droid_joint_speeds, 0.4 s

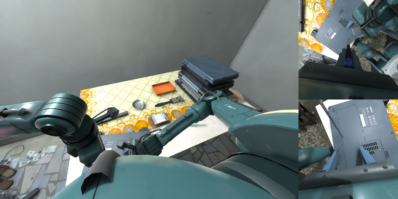R joints 59 31 -108 127 27 -52 36, 264 31 40, 16 55 -82, 97 -25 2, 66. L joints 86 32 -86 137 89 -94 30, 267 81 211, 1 0 -100, -96 -27 -1, 17. Torso joints 380. Base. Head -20 45. Camera 106 -28 570, 66 -24 -71, -34 -94 0

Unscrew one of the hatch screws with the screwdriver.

[0.01, -0.01, 0.00, -0.01, 0.02, 0.01, -0.01, 0.40, 0.00, -0.02, -0.01, 0.00, -0.01, 0.01, -2.12, 1.00, -0.002, 0.000, 0.000, 0.000, 0.00, 0.00]
